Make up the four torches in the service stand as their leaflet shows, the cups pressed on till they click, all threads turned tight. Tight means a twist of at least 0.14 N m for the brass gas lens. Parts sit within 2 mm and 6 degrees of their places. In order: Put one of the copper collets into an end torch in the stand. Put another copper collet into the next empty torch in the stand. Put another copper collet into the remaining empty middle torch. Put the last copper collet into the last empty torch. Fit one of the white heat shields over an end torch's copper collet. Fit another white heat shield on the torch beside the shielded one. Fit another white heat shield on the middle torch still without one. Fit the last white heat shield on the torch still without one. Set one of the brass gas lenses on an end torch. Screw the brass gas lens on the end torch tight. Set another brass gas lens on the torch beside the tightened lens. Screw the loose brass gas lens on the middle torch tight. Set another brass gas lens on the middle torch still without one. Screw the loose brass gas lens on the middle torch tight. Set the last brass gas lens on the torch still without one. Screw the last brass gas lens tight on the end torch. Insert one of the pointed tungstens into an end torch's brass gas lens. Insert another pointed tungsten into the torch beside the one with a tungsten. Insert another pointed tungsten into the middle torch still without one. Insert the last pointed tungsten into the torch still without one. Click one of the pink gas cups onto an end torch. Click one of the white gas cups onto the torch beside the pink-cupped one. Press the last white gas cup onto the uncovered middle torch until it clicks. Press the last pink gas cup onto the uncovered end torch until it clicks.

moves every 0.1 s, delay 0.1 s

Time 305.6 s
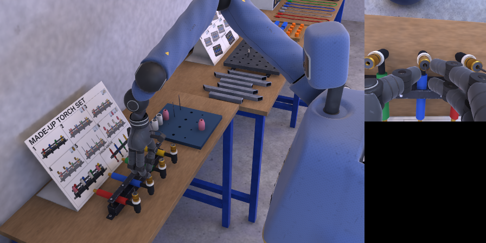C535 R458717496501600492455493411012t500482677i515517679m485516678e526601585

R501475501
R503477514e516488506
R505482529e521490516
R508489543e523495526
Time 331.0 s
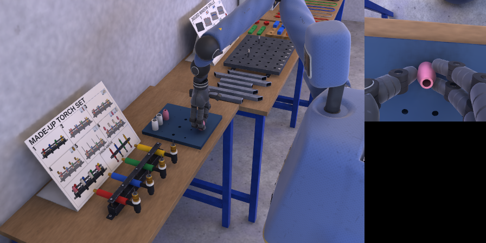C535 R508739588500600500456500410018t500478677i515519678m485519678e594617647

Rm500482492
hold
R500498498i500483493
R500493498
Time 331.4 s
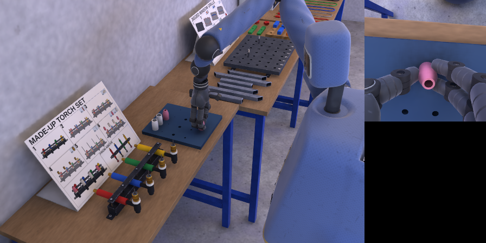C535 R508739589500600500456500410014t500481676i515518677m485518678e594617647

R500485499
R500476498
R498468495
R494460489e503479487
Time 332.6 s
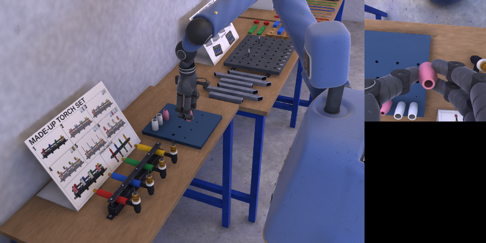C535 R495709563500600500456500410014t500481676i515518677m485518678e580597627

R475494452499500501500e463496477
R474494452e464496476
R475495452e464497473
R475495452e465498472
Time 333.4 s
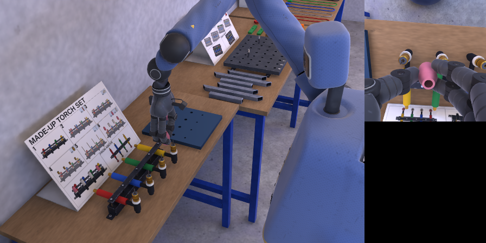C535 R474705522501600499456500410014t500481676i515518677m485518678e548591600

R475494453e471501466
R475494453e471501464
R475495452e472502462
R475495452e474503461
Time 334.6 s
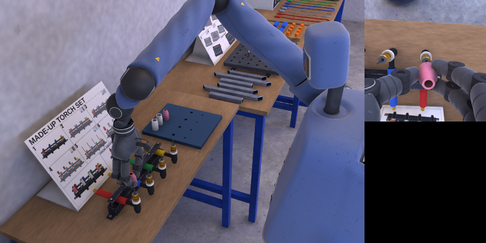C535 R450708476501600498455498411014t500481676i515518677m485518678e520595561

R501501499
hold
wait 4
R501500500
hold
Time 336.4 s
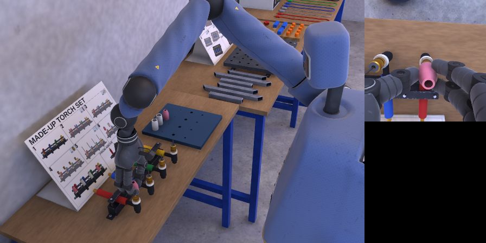C535 R450717476499600496455496411014t500481676i515518677m485518678e516601565

R501514499
R501515499
R501513500
R501510499
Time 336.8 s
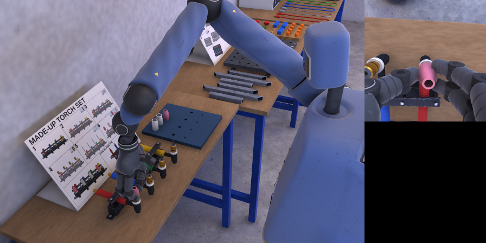C535 R450724476499600496455496411014t500481676i515518677m485518678e514604565

R501508499
R501511499
R501511499m500482493
R501509499
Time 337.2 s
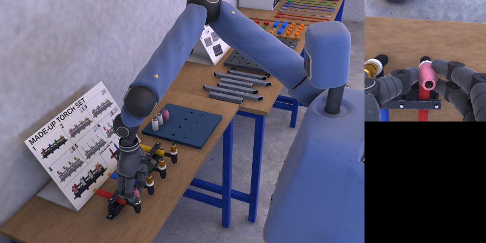C535 R450725476499600496455495411014t500482675i515517677m485519677e513605565

R501506499
R501502499
R501499499
R501496499
R501496499
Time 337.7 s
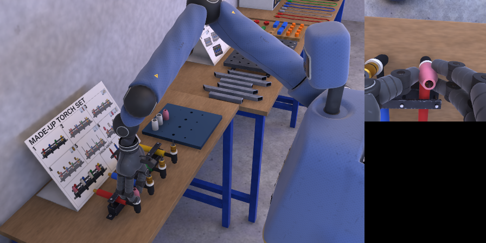C535 R450724476499600496455496411014t500482675i515518677m485519677e513605565

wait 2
R501498499t500511496i500491497m500490497
Rt500500499i500499500m500499500
Rt500499500i500501500m500501500
R501499499t500498500i500503500m500503500
Rt500497500i500504500m500504500
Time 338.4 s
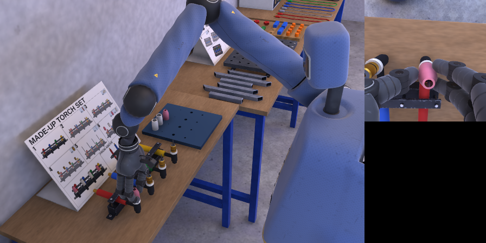C535 R450724476499600496455496411018t500479676i515519678m485521678e514605565

R501498499
R501491499
R500483499t500498500e507490497
R500478499i500502500e509487497
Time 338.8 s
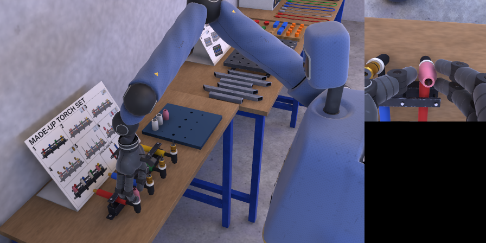C535 R450722476499600496455496411024t500477676i515523678m485524678e514604565

R501476499t500498501m500501500
R501475500t500498501
R500475504
R502481518500504500500
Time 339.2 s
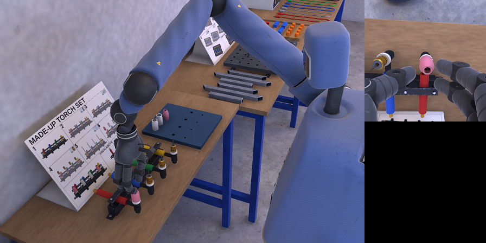C535 R450712476499600496455496411028t500474677i515524678m485525678e518599564

R504490535501509500500
R506500548501511499500e515502534
R506507552500512499500e515505537
R506509553501512499500
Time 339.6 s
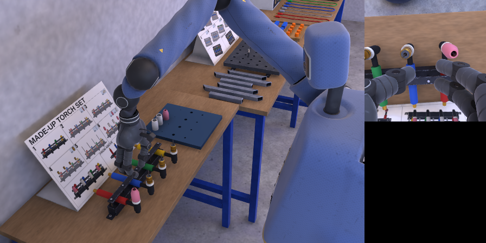C535 R452709492499600496444496417028t500474677i515525678m485525678e524597574

R506509552501512499500
R506509551501513499500e515509536
R506509552501513499500e517508534
R506509551501512499500e517508532
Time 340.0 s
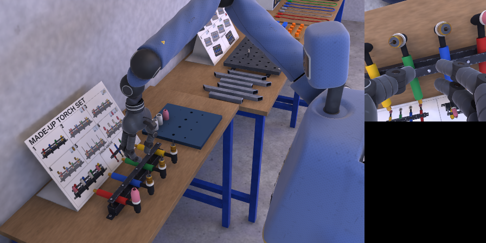C535 R453713515499600496429497429028t500474677i515525678m485525678e530600591

R506510552502512499500e518510531
R506509552502512500500e518510530
R506509551501513500500e518510529
R506508552501513499500e519510528
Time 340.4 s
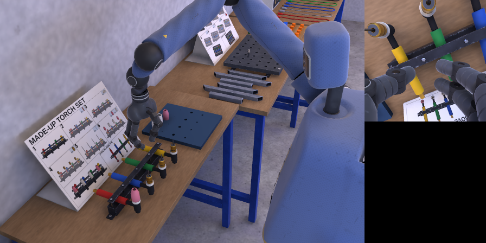C535 R455718538499600498418498443028t500474677i515525678m485525678e538604605

R506509552502512499500e518511526
R506509551502512500500e518511525
R506509551501512500500e519510524
R506509552501512500500
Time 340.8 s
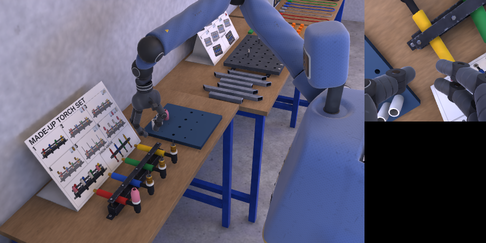C535 R457722561500600498409499459028t500474677i515525678m485525678e547608617

R506508552502513500500
R505508548502512500500
R504507542501510500500e513509515
R504505531501507499500
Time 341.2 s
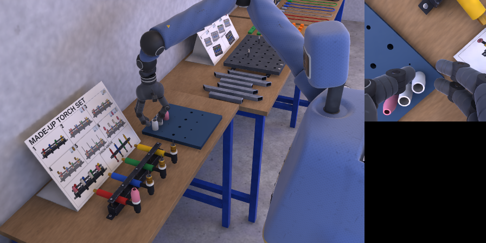C535 R458726581500600499403499474028t500474677i515525678m485525678e555613627

R503502520501505500500
R502501510501503500500
R501499504
R500499500
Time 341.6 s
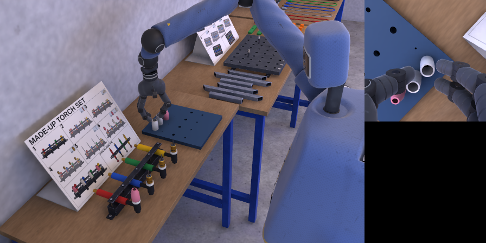C535 R459728592500600499402500483028t500474677i515525678m485525678e558615631

hold
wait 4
R500498498
hold
hold
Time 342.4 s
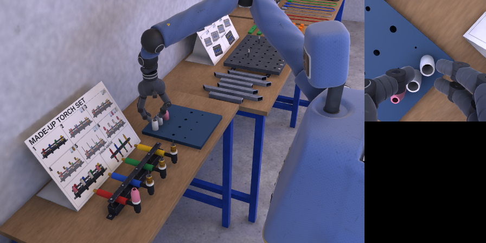C535 R459728592500600500402500483028t500474677i515525678m485525678e558615631

hold
R500506499
R500513499
R500519499
R500520499t500505500i500496500m500495500e495511504
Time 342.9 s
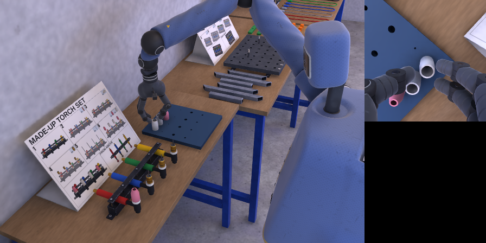C535 R459731592500600500402500483028t500474677i515525678m485525678e557616631

R500516499i500495500
R500510498t500505500m500495500
R501505498t500505500i500495500m500495500
Rt500500499i500499500m500495500
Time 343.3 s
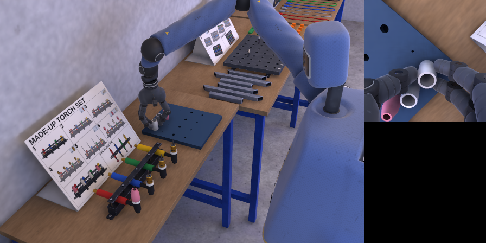C535 R459738592500600500402500483020t500478677i515521678m485521678e555620632

Rt500504498i500497499m500497499
Rt500513495i500490496m500490496
Rt500522491i500484494m500485494
Rt500517493i500488495m500489495
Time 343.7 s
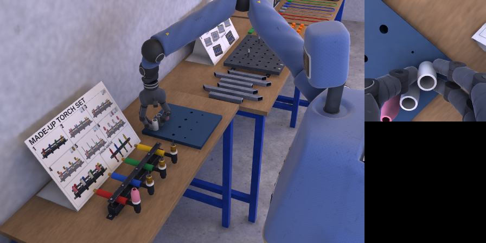C535 R459739592500600500402500483017t500480676i515519678m485518678e556620632

Ri500487496m500489496
Rt500515494
R500498499m500488496
R500493499i500487495
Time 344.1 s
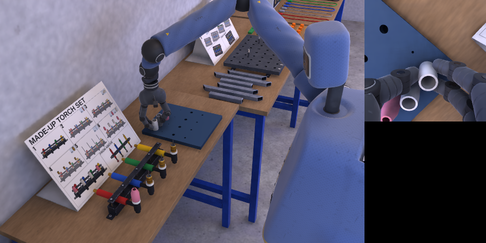C535 R459739592500600500402500483015t500481676i515519678m485518678e556620632

R500486497
R500479488500498500500
R500475477500494500500
R499476463500490500500e492484484
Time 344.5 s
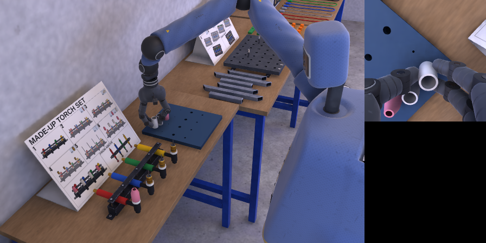C535 R459734590500600499402500482015t500481676i515519678m485518678e556618631

R499480452500487500500e487483480
R499482446500485500500e485485479
R499481446500485500500t500516494i500486495m500487495e484487479
R500482446499485500500t500519492i500484494m500485494e484488478
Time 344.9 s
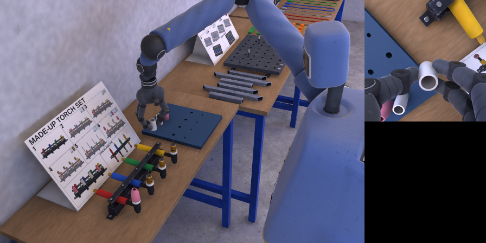C535 R459725572500600500407500464015t500481676i515519678m485518678e552610623

R500481446499485500500t500520492i500483494e484487477
R499481446499485500500t500522490i500481493m500483493e484488476
R499482446499485499500e484489475
R499482446499485500500i500481492e484489473
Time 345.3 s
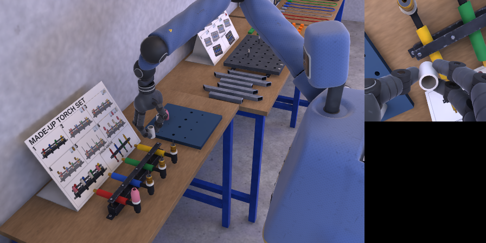C535 R459718549500600500417499444014t500482676i515519678m485518678e546604612

R499481445499486500500e485488472
R500481445499486500500e485488471
R500482446499485500500e485489471
R499482446499485500500e486489470
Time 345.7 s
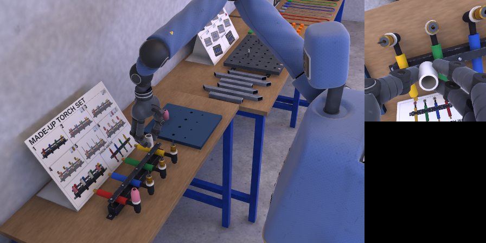C535 R460710526500600499431499428014t500482676i515519678m485517678e540598599

R499483446499485500500e486490469
R500485448499486500500e486492469
R500490453499487500500e487494472
R500503469499492500500e488502484
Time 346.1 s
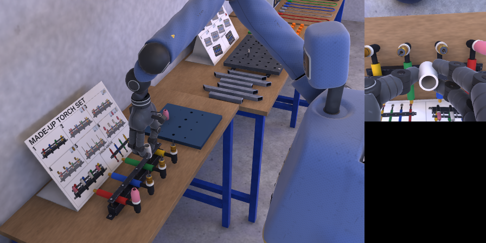C535 R460704504500600499448499414014t500482676i515519678m485517678e534592584

R500514487499497500500e489509497
R500515498499499500500
R500510500
R501505499
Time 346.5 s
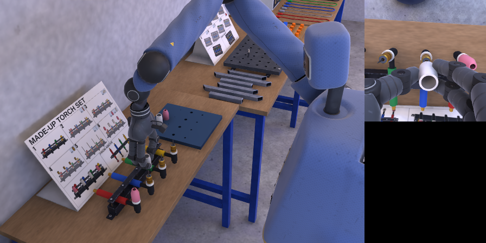C535 R460707496501600498455498411014t500482676i515519678m485517678e530594580

hold
hold
hold
hold
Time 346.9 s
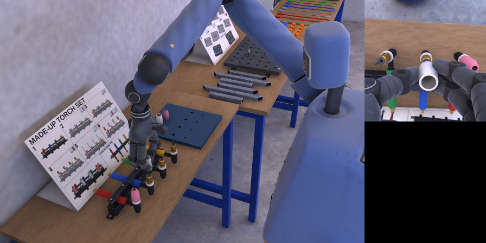C535 R460709496501600497455498411014t500482676i515519678m485517678e529594580

hold
hold
R500500499
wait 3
R501508498
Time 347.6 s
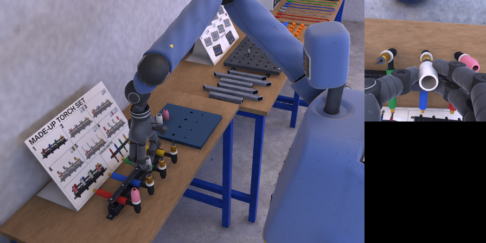C535 R460709496501600497455498411014t500482676i515519678m485517678e529595581

R501517498
R500520498
R500516499
R501513499
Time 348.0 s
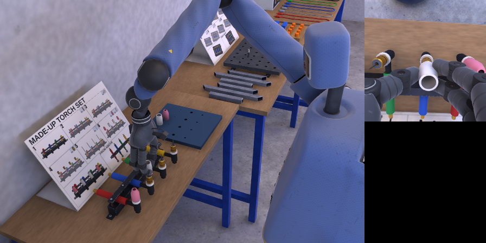C535 R460715496501600497455498411014t500482676i515519678m485517678e527598581

R501511498
R501513498e495507502
R501515499e494508502
R500513499e494508502
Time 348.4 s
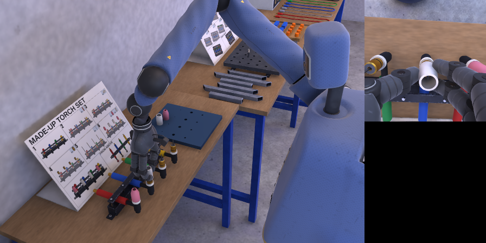C535 R460721496501600497455498411014t500482676i515519678m485517678e524601582

R500510499e495507502
R501509498e496506502
R500511498
R500511499500500500500i500482493
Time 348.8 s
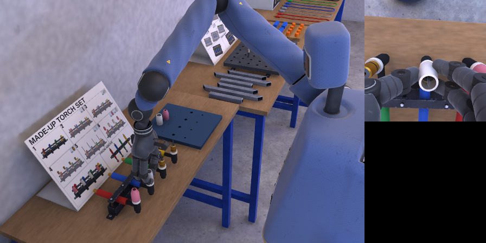C535 R460725496500600497455497411014t500482676i515519677m485517677e523603582

R501509499
R501505499
R501502499
R501498499
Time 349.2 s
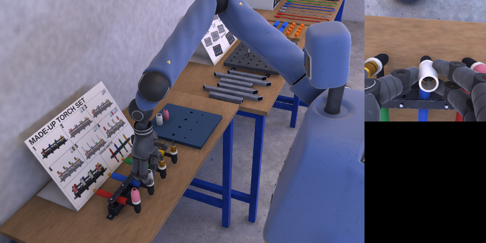C535 R460725496500600497455497411014t500482675i515519677m485517677e523603583

R501495499
hold
R501496498
hold
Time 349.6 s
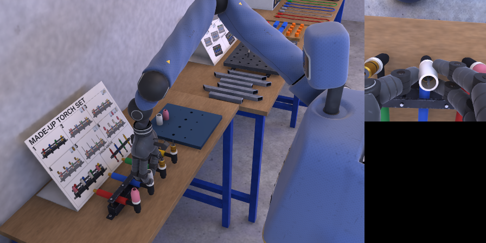C535 R460724496500600497455497411014t500481676i515519677m485517677e523603583

hold
R501497499t500511496i500491497m500491497
R501498499t500500499i500499500m500499500
Rt500498500i500501500m500501500
Rt500497500i500503500m500503500
Rt500497500i500504500m500503500
R500498498t500497500m500503500
